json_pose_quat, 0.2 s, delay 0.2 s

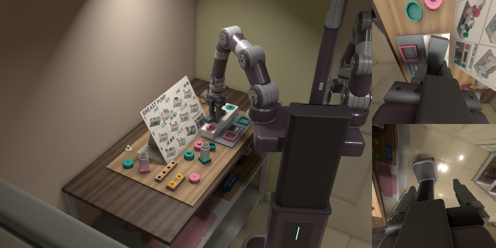R 289 -198 1140, 0 0 -100, 0 -100 0, 94. L 361 391 989, -1 1 -100, 66 75 0, 34. Base. Camera -1484 383 2250, 81 7 -58, 9 -100 0
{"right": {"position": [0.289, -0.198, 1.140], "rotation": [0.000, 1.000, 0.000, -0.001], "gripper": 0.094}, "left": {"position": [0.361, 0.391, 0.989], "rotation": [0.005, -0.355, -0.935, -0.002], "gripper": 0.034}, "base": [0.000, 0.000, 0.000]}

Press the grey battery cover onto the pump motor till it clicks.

{"right": {"position": [0.289, -0.199, 1.140]}, "left": {"position": [0.437, 0.362, 0.978], "rotation": [0.001, -0.246, -0.969, -0.001], "gripper": 0.024}}
